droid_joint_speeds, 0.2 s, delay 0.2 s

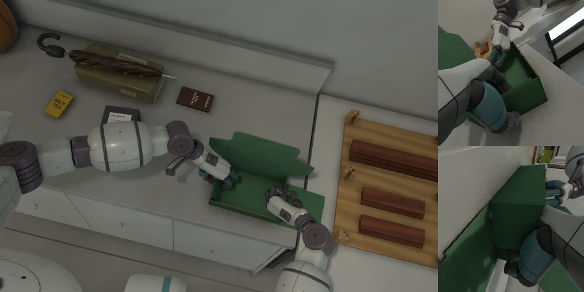R joints -10 28 28 99 91 -55 -139, 518 -536 36, 85 -16 -50, 19 98 0, 0, tips 24 45 133, 28 64 134, 8 56 78. L joints 63 7 -83 80 83 -48 -41, 518 -310 39, -3 -14 -99, 19 97 -14, 30, tips 22 -36 152, 30 -86 154, 5 -87 155. Torso joints 560. Base. Camera 32 -229 1342, 43 -5 -90, 7 -99 9

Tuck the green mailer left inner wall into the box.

[0.00, 0.00, 0.00, 0.01, -0.01, 0.00, 0.01, 1.00, -0.007, -0.021, 0.021, -0.004, 0.013, 0.016, 0.000, 0.000, 0.000, 0.15, -0.14, -0.17, -0.05, -0.25, -0.23, 0.34, 0.95, 0.000, -0.011, -0.004, 0.000, 0.000, 0.000, 0.000, 0.008, -0.003, 0.000, 0.000, 0.000, 0.00]
